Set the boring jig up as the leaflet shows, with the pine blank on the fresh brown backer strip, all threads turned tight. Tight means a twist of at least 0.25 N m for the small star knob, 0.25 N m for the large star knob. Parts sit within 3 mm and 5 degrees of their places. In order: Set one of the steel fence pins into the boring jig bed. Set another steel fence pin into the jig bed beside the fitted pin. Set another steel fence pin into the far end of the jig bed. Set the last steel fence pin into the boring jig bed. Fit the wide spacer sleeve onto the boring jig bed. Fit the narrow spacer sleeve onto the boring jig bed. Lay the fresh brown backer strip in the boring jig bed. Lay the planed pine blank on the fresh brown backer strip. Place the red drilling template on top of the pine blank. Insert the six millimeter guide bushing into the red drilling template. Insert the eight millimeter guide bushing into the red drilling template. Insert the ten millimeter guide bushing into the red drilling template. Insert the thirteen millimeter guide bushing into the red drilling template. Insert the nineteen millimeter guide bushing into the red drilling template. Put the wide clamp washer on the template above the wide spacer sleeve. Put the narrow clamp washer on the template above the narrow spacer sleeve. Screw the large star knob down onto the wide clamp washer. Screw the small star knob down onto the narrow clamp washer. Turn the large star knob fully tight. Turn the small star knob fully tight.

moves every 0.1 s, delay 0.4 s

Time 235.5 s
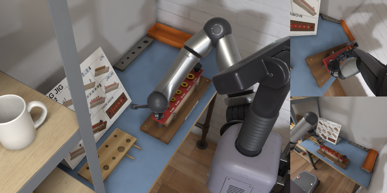C548 R518742449500600500530500595030t513518604i520560605m506560605r492536547e563651454

hold
hold
hold
hold
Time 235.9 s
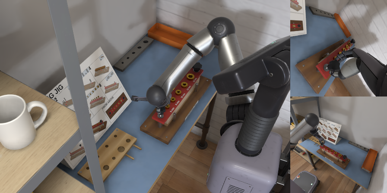C548 R521742453500600500539500592030t513518604i520560605m506560605r492536547e564652455

R500499498
R499499498
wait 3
R500500499
R501502499
R501503499
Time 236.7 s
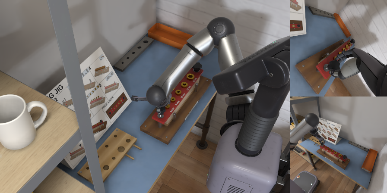C548 R520742453500600500539500592030t513518604i520560605m506560605r492536547e564652455

R501504499
R500504499
R500506499
R500507499
R500507499
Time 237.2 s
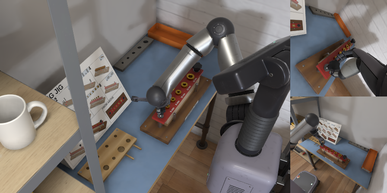C548 R521743453500600500539500592030t513518604i520560605m506560605r492536547e564652455

hold
hold
R500500498
hold
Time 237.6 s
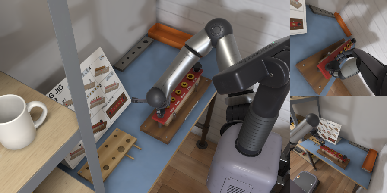C548 R521746453500600500539500592030t513518604i520560605m506560605r492536547e562653456

hold
R500500498500523500500
R500500499500546501500
R500500499500564500500
R500500498500571500500
R500500498500573500500
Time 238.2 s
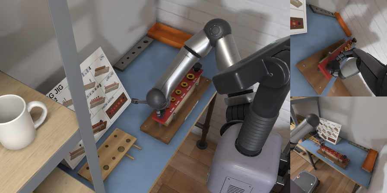C548 R521746453500600500539500592029t513518604i520560605m506560605r492536547e561653455

R500500498500573500500
R500500498500573500500
R500500498500574500500
R500500499500574500500
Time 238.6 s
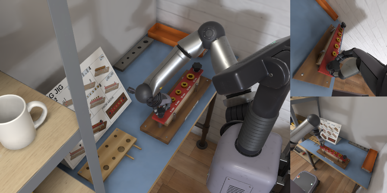C548 R521746453500600500588500548029t512518604i520560605m506561605r492536547e556657456

R500500499499574500500
R500500499499574500500e543517522
R500500499499570500500e552522523
R500498499499551500500e545522519
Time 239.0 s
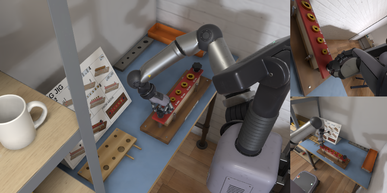C548 R521746453499600500595501468030t513518604i520560605m506561605r492536547e559662460

R499497499
R499497499500511499500
Rt503511498i500495499m499495499
hold
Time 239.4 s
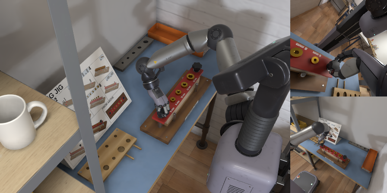C548 R521746453499600500543500410029t512518604i520560605m506561605r492536547e573667467

hold
hold
R501501496t501505499i500497499m500497499
R503504493500499501500t500499500i500499500m500499500
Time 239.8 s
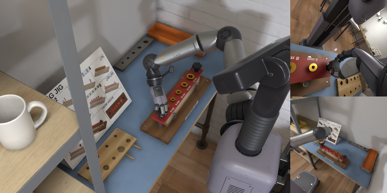C548 R521746453500600500528500404030t513518604i520560605m505561605r492536547e576669468

R512504490500495501500t500498500i500501500m500502500
R521503488500490500500t500499500i500504500m500504500
R525502483500485500500t501500500i500505500m500505500
R524501478500483499500t502500500i500508500m500507500r500499502
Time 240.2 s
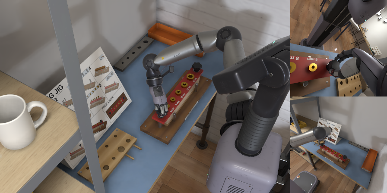C548 R521746452500600500528500404031t513516605i521560605m505560605r492536547e576669468

R516501473500483499500r500499504
R505500473500483499500t497506500r500498505
R493500478500483500500t495507500i499501500r500499505
R483500487500482500500t492506499r500499504
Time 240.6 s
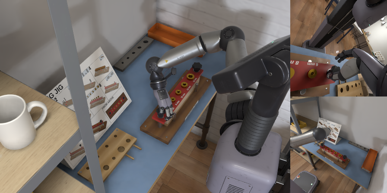C548 R527747449499600500540500408048t515505605i521566605m505566605r492536547e580669468

R479501499500482500500t490501499r500500503
R479501510500482500500t491497499
R486501519500482500500t494494500
R495501525500482500500t498492500
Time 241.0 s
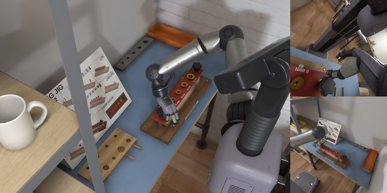C548 R527747441500600500556501417042t517514604i520569605m505569605r492534553e574667466

R507501526500483500500t501492501
R516501524500483500500t505493501
R524501516500483499500t507495501
R528500507500483499500t510500501
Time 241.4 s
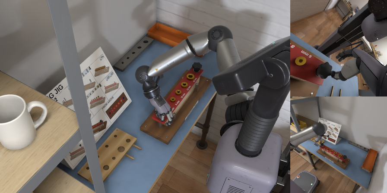C548 R522747446500600500571500430042t505514603i520569605m505569605r492534555e566667465

R527500495500483499500t510505501
R523500485500483499500t507510501
R512500479500483499500t502512500
R501500477500483499500t497512500
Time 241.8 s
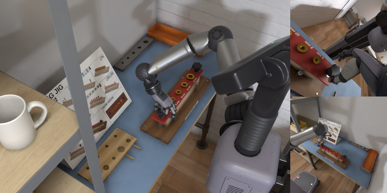C548 R527748453499600500583501445057t509500604i520569605m505569605r492534555e569667466

R488500482500482500500t493509500
R480501489500482500500t491503500
R476501501500482500500t491497501
R477501512500482500500t492492501
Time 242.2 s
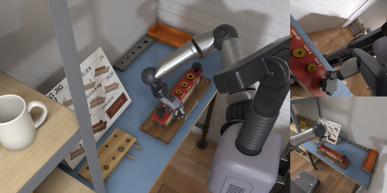C548 R533748448500600500592500460045t522512604i520569605m505569605r492534555e571665465

R484501522500483500500t496489501
R492501528500483500500t500488500
R504501529500483500500t505490500
R514501526500483500500t509494500
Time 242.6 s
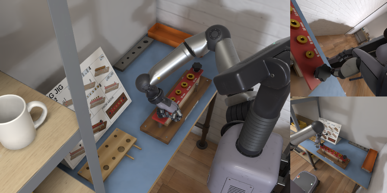C548 R527748447500600500598500479037t510519604i520569605m505569605r492534555e562664463

R522500517500483500500t511500501
R527500506501483499500t509505501
R524500494501483499500t504508500
R518499485501483499500t499510500e510499502
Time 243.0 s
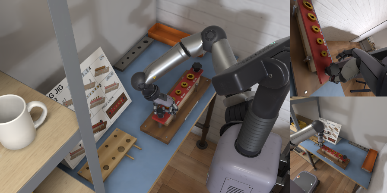C548 R525748455499600500600501498055t506502604i520569605m505569605r492534555e563665463

R507499479500483500500t496511500e500498499
R496500477500482500500t491507500
R484501482500482500500t489500501
R476501490500482499500t490494501
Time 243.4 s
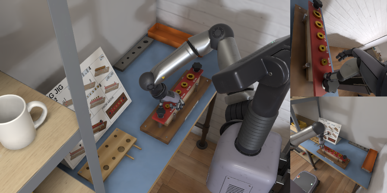C548 R532748457500600500599500516050t524506604i520569605m505569605r492534555e569664464

R472501502500482499500t492489501
R474501513500482499500t496487501
R481501523500482500500t500488500
R490501528500483500500t505492500
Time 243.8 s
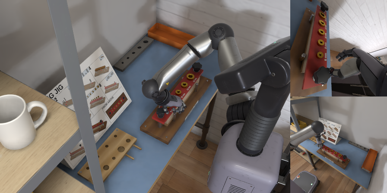C548 R530748451499600500594500534036t512520604i520569605m505569605r492534555e564663462

R502501528500483501500t508497501
R512500524500483500500t510503501
R520500514501483500500t508507501
R523500504501483500500t504511500
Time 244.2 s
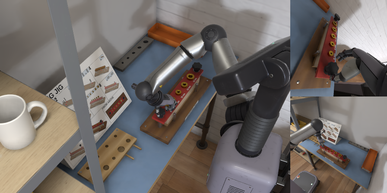C548 R523748456500600500585500552054t504503603i520569605m505569605r492534555e561663461

R520500492501483500500t498512500
R515500482500483499500t495511500
R504501476500482499500t490505500
R493501475500482499500t488498501
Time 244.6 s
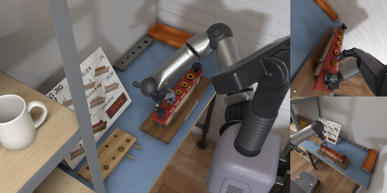C548 R527748463499600500574500567054t521502604i520569605m505569605r492534555e569663464

R481502480500482500500t489491501
R472501489500482500500t493487501
R470501501500482500500t499484501
R471499511500483500500t503486501
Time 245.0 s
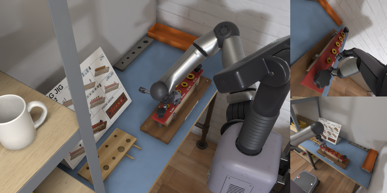C548 R530748458500600500561500579034t515522603i520569605m505569605r492534555e570661463

R477492517500488500500t508492501
R484485518t511498501
R491485514t511504501
Rt506506500
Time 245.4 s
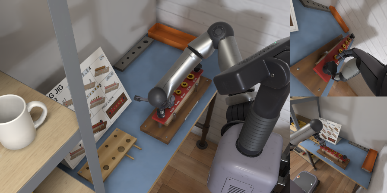C548 R522748456500600500544500590051t503506603i520569605m505569605r492534555e565660461

Rt501506500
Rt499505500
Rt498503500
hold
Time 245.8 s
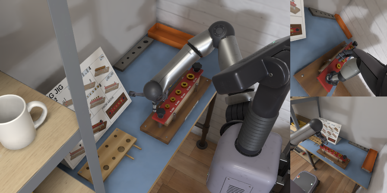C548 R518745461500600500539500592052t514505604i520569605m505569605r492534555e567659461

R501493501
R503481503
R511475514500498500500t500496500i500504500m500504500e531500506
R524479530501494500500
R530488538500492500500t500497500
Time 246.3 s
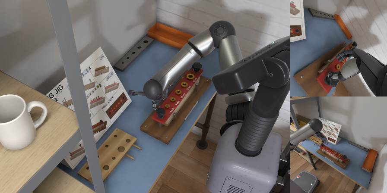C548 R518744461500600500539500592048t513509604i520569605m505569605r492534555e568659461

R527496533500493500500
R519500523500495500500
R513501516501496499500
R511500514501497499500
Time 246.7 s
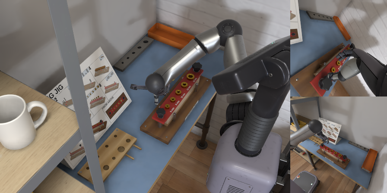C548 R522738467500600500536500593054t513506604i520573605m505573605r492534555e581661464

R511500515501497500500e523517504
R510500515501495500500e529548511
R511500515e536591515
R513501517500496500500e533622508
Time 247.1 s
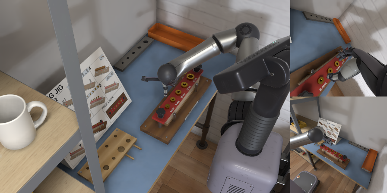C548 R529738475500600500530500595055t513506604i520573605m505573605r492534555e591665466

R518502521500497500500e529616496
R521502523500497500500
R523502525500497499500
R527501531501496499500e526537481
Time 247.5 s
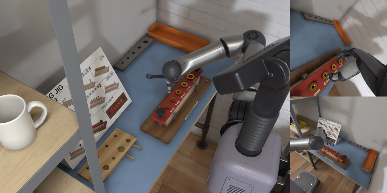C548 R532738480500600500525500597055t513506604i520573605m505573605r492534555e602688470

R533502542501493499500e531523479
R539503551501491500500e536515477
R544502557501489500500e532514477
R546501558501489500500
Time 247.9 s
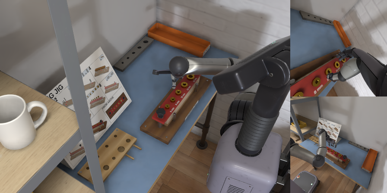C548 R538738488499600499521501598055t513506604i520573605m505573605r492534555e609712465

R545501558501489499500
R540505550501490499500
R530510538501493499500
R519512523501495500500
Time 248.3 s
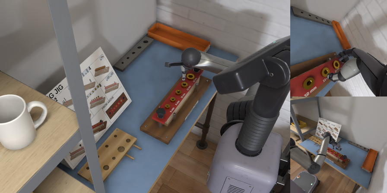C548 R551739504499600499511501599055t513506604i520573605m505573605r492534555e619717458

hold
R502504504
hold
hold
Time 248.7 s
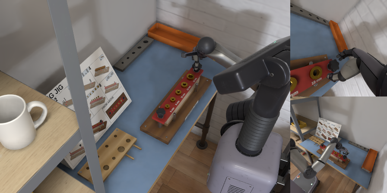C548 R564741520500600499501501600055t513506604i520573605m505573605r492534555e623720454

hold
R499504499
R499509499
R499513499
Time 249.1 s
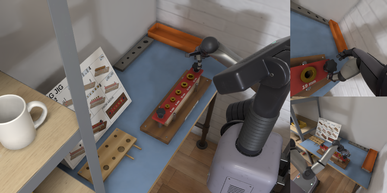C548 R565743522500600500499500600055t513506604i520573605m505573605r492534555e623720453

R500513499
R499509499
hold
hold
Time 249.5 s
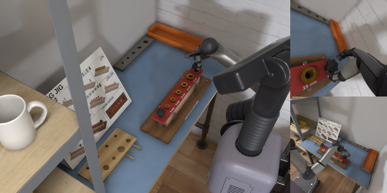C548 R565745522500600500499500600055t513506604i520573605m505573605r492534555e624720453

Rt500505500i500496500m500496500
Rt500506500i500495500m500495500
Rt500506500i500495500m500495500
Rt500505500i500495500m500495500
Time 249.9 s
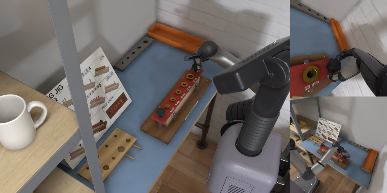C548 R565748522500600500499500600054t513506604i520573605m505573605r492534555e624721452

Rt500504500i500495500m500495500
Rt500504500i500495500m500495500
Rt500504500i501500500m500497500
Rt500506500i500497500m500497499
Rt501519496i499491498m500491497r500500498
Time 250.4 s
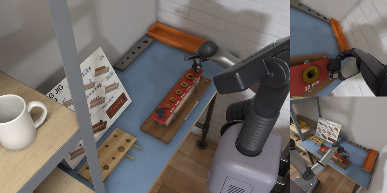C548 R565748522500600500499500600041t513513604i520566605m505566605r492534555e624721452

Rt503530491i498484497m499485495
R500499499500502500500t503532489i498483496m499484494r500500497
R500499499500517500500t503533488i498482496m499482494e492498507
R500499499500535500500m500482494r500500498
R499499499500549499500r500500498
R500499499500555499500r500500498
R500499499500557499500e469460531
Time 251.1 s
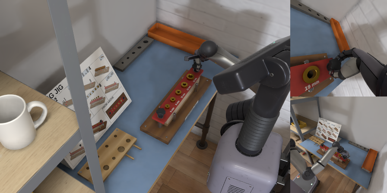C548 R565748522500600500500500600035t513516604i519564605m505564605r492534552e623721453

R500499499501555500500i499481495r500501498e470454528
R500499499501540499500
R500499499501523500500
Rt506532488i498482496r500501499
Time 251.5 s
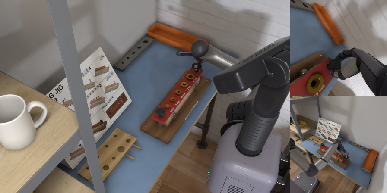C548 R565748522500600499549501587035t512517604i519564605m505564605r492534550e615714461

hold
hold
R500499498
R500499498500509500500t508533488r500501499
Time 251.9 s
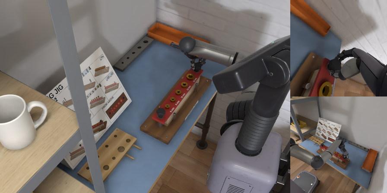C548 R565748522500600500580500559035t510516604i521563605m506564605r492535548e610704466

R500499498500526500500
R500499498500543500500
R501499499500553500500e455445513
R500498498500557500500
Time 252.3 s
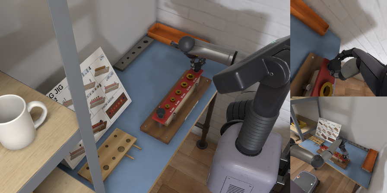C548 R565748522500600500581500558035t510516604i521563605m506564605r492536548e609704467

R500498498500558500500
R499498497500558500500t512534488i497484496
R499498497501559500500
R498498497501549501500t518534487i496486496m497480493
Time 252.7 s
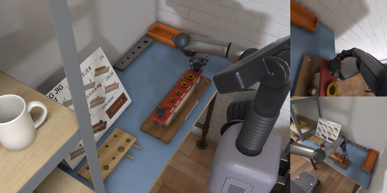C548 R565748522500600500598500519035t509516604i521562605m507564605r492537547e597688471

R498499499501532501500t520534487m498484494
Rt523533487i495484495m499485495
hold
Rt524533487i495482495
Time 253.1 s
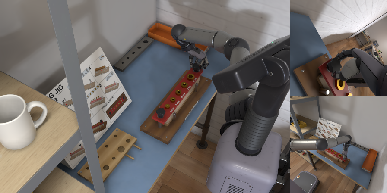C548 R565748521501600500590499457031t502517603i523561605m506561605r492537547e583685472

hold
R500498500t515526492i496486496m499488496
Rt507509499i498495499m500496499
R500497500t500499500i500501500m500501500
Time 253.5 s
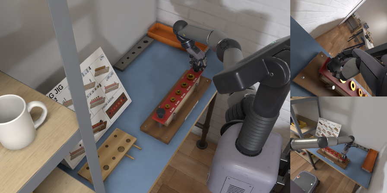C548 R565748521501600500581500441031t503518603i523562605m505562605r492537547e580686472

Rt501498500i500502500m500502500
R500498499500498501500t501497500i500503500m500502500
R501498499500480500500t501496500i500503500m500503500
R501496499500458500500t506486501i499511500m501512500r500499504
R501491499500441500500t508489501i498510500r500497505
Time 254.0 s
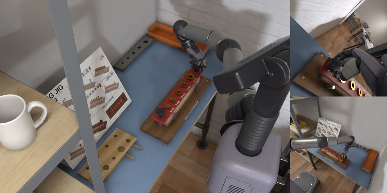C548 R565748522500600500580500440034t501517603i523564605m505564605r492537547e580686472

R500487498500436500500t508493501i497504500m500505500r500498506
R498488498500451500500t505499501m500499500r500499504
Rr500500503
Rt502501500r500500502
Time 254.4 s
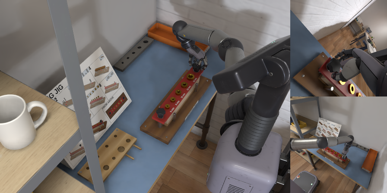C548 R565747522500600500593500462051t505508604i523572606m505572605r492536549e588684472

hold
Rr500500501
hold
hold
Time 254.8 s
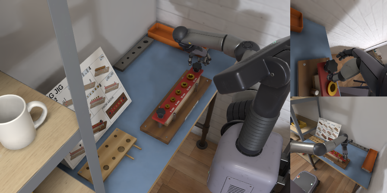C548 R565744522500600500599500512056t511505605i520573605m505574605r492534554e598688470

hold
R500499499
hold
hold
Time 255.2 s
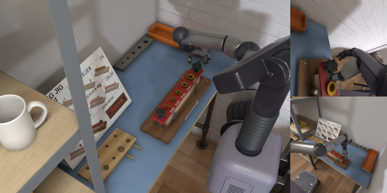C548 R565744522500600500599500513055t513505604i520573605m505574605r492534555e598688470

R498487497
R494478493500498500500t500504500i500496500m500496500
R485477484500492500500t500506500i500498500m500498500
R475484475500484500500t501517499i499493500m500492499r500500498
R466493466500478500500t500505500i500497500m500497500r500499500
R461498461500476500500t500497500i500499500m500499500r500500501
R460500457500475500500m500502500r500500501e494496501
